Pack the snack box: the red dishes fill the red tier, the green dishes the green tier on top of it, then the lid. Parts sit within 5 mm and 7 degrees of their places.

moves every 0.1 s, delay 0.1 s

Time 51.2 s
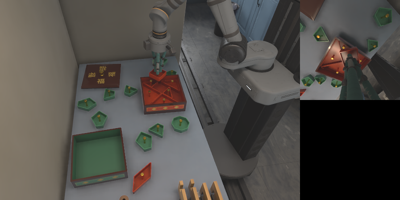C546 R511681475500600499511501599012e555568461

R504509495
hold
hold
R500500500
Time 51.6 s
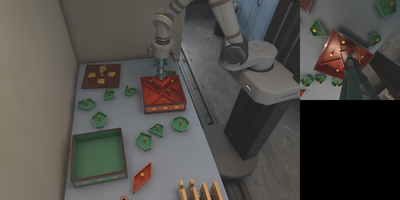C546 R515685469501600499515500599012e555569459

hold
R500504500
R500508499
R500514499
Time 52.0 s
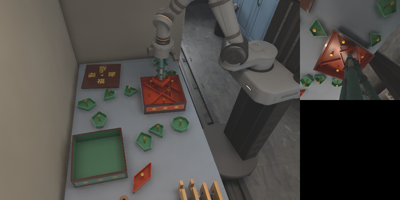C546 R515685469501600499515501599012e554569459

R500519500
R500521500
R500520500
R500517500
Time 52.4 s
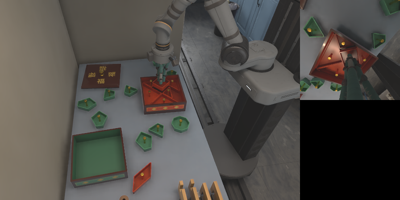C546 R515693469501600499515500599012e549572460

R500514500
R500510500
R500506500
R500503500
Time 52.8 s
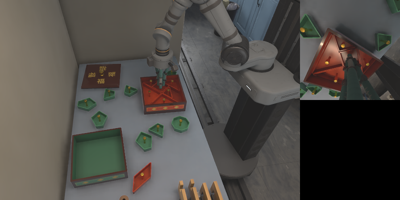C546 R515700469501600499515500599012e545576461

hold
hold
R500501500500500500510
R500501500500500500504
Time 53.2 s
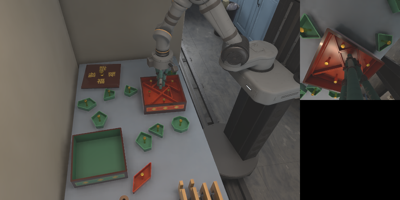C546 R515700469501600499515500599012e545576461

hold
hold
R500494500
R500485500
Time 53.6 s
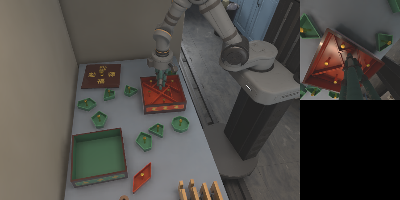C546 R515700469501600499515500599016e544576461

R499474496
R498463489
R496465476500499500507
R494477461499499500500
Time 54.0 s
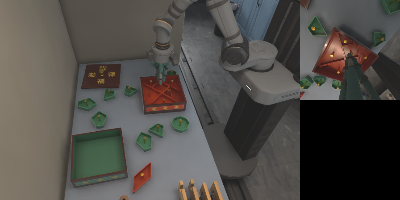C546 R514687466500600500515500599016e552571458

R491489451499499500500
R490496448499498500500e501503469
R491501448498498500500
R492504448498499501500
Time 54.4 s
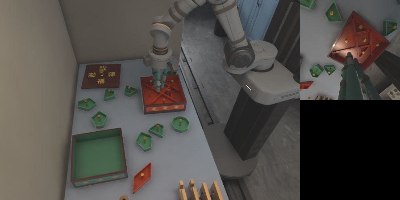C546 R511683445500600498512502599023e555569446

R491505448498498501500
R491505448498498501500
R491505448498498501500
R491505448498498502500
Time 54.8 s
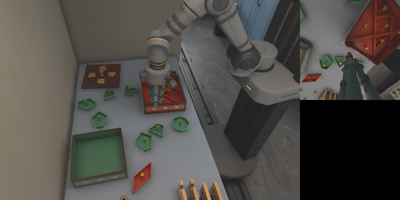C546 R507685422499600496510504599023e553573434

R490506449
R490506449498499501500
R491505449498498501500
R491505449498498501500
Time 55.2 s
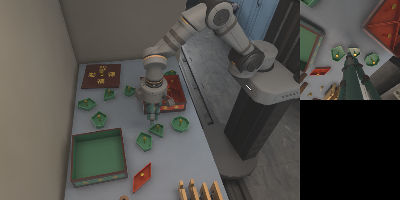C546 R503688399499600495508505600023e550578422

R491505448498498502500
R490505448498498502500
R490505448498498502500
R490506449498498501500
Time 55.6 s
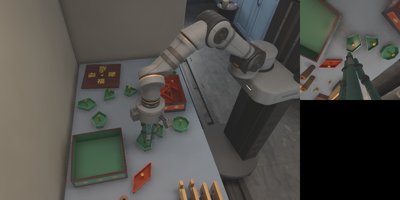C546 R500690377497600493505507600023e547587409

R491507449498499501500
R490508450498499501500
R491509457
R493510471
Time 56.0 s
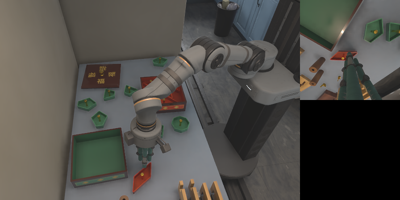C546 R497693357497600492503508600023e544601397

R495508484
R497503494
R498500499499500501500
hold
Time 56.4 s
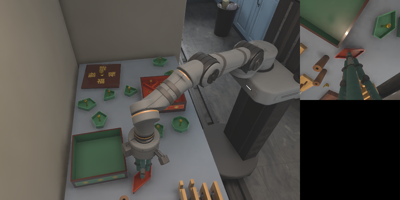C546 R495696349496600491503509600023e542612393

hold
R499507499
R499514498
R499517498
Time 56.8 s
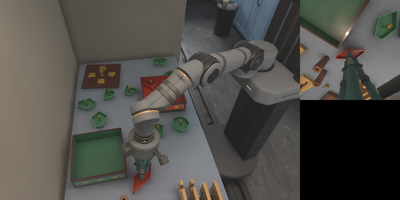C546 R495698349496599491503509600023e542612393

R499515498499500500486
R499510499
R500504500500500500500
hold
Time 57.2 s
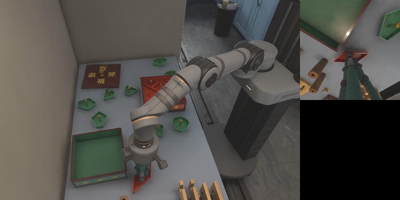C546 R495703348496599490503510599016e541616392

hold
hold
R500500500500500500496
R500500500500500500504
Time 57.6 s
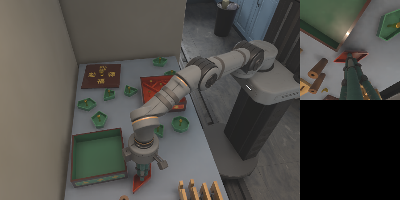C546 R495703348496599490503510600013e541616392

hold
hold
R500491500
R500481502
R504471512500499500500
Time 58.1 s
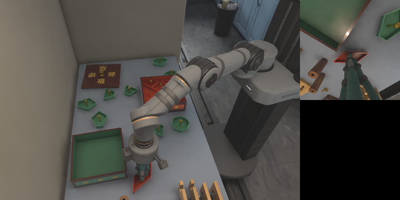C546 R495702348496599490503510600012e541615392

R509467523500497500500
R515472536500493500500
R519483545501490499500
R520491549501488499500
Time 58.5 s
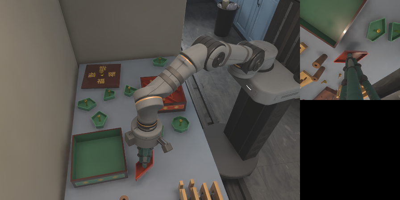C546 R498689357496599489497511599012e546597399

R519494550501486499500
R520496550501486499500
R520497550501486498500e511478526
R520497550501486498500e511481526
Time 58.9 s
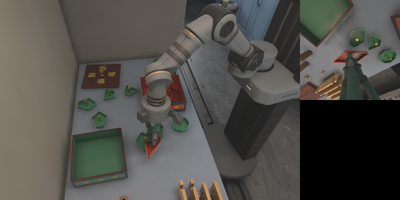C546 R506686378497599488477511597012e551581412

R521497548501485499500e510482527
R520498549502485499500e509484528
R519497550501486499500
R519497550501486499500
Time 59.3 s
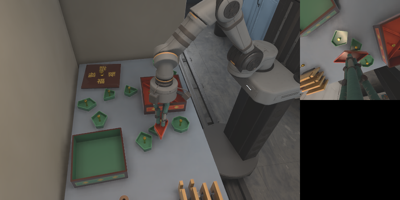C546 R514684400500599489457510590012e556572424

R519497550501486499500
R520497549501486499500
R519497549501486499500
R519498550501486499500
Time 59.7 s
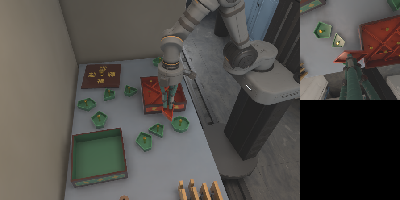C546 R521683419502599489441510580012e561567438

R519498550501486499500
R519499549501489499500
R518501547501492498500
R513504536501495499500
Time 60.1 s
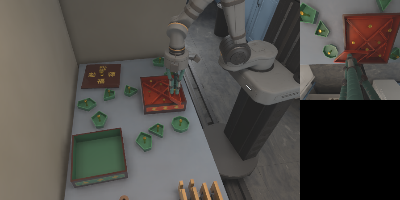C546 R531682443504599490425510565012e566563450

R508506522
R504504510
hold
R500500500500500499500
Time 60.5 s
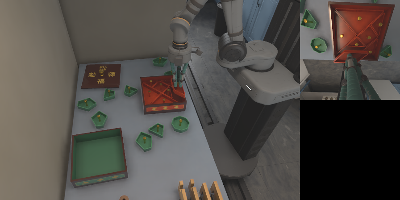C546 R535684454505599490422510562012e567563456

hold
hold
R500504500501500502500
R500509500502500504500e499501492
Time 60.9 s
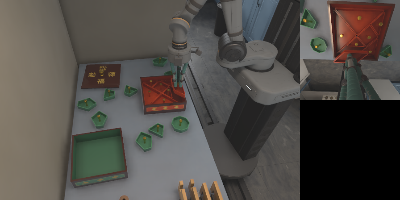C546 R535684454506599490422511562012e566563456

R501515499502500503500e492504492
R501519499e483508496
R500521501e481510498
R499520501e482511500
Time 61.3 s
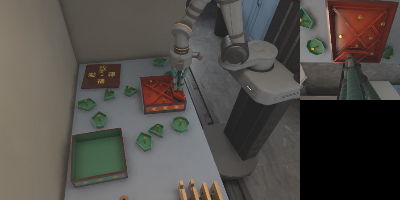C546 R535690453502600492422507562012e562565454

R500517500e485510500
R500514500e488509500
R500510500e492506500
R500507500e497505498
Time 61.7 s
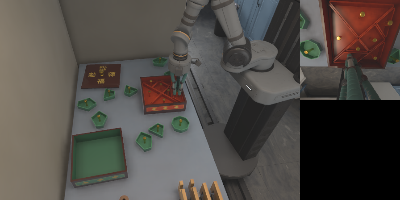C546 R535698454502600492422506562012e555569454

Re500503498
hold
hold
R501501500500500500510
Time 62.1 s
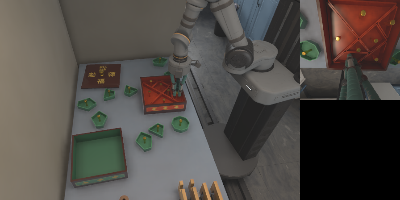C546 R535699454502600492422506562012e554571454

R501501500500500500504
hold
hold
R499495500
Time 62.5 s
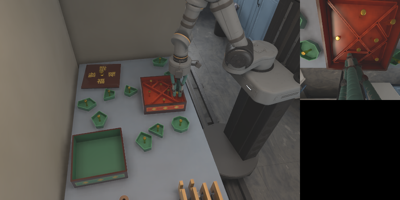C546 R535700454502600492422506562016e554571454

R499486501
R497474499e524489490
R493463494e532487483
R486464483499501500519e524491482
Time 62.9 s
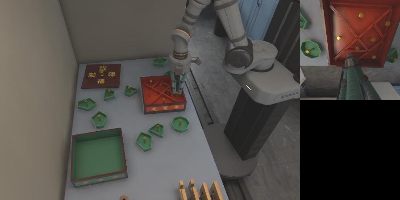C546 R534694454502600492422506562016e560568452

R476475471499502499500
R469488462499503499500
R467496458498503500500
R468500457497503500500
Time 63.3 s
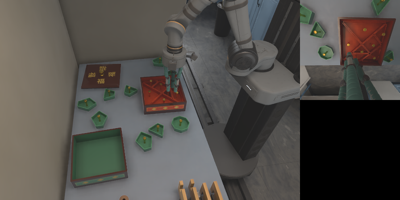C546 R525682443502600492424507564027e564566444

R468503457497503500500
R467505457498503500500
R467505457498503501500
R468504457497503501500
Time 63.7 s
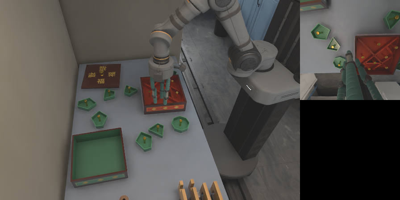C546 R511683424503599489427510567035e555572436

R468504457497503501500
R467505458497503501500
R468506457497503501500
R468505457497503501500
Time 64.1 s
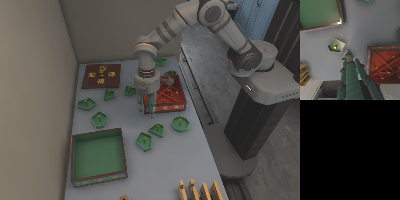C546 R498685406503599487430511570035e545581427

R467505457497503501500
R467507458
R467508458498502501500
R472509464
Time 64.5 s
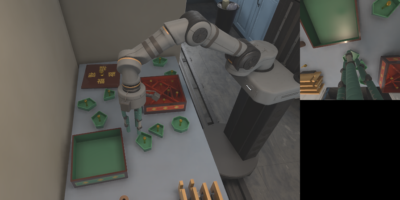C546 R484687387502599484432513573035e535595419

R481510475
R489508486
R495504494
hold
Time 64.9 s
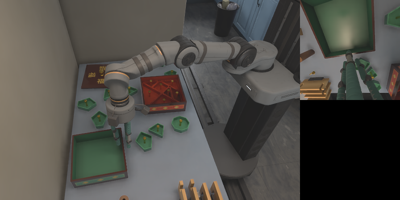C546 R476691376502599484433513573035e528612414

R499500499499500500500
hold
hold
hold
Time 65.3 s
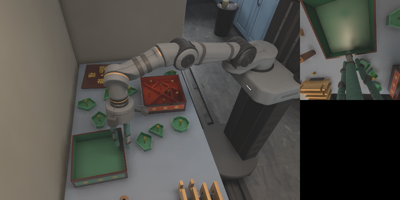C546 R476691375502598483433514573035e527613414

R500507499
R499515498
R500522497
R500524496
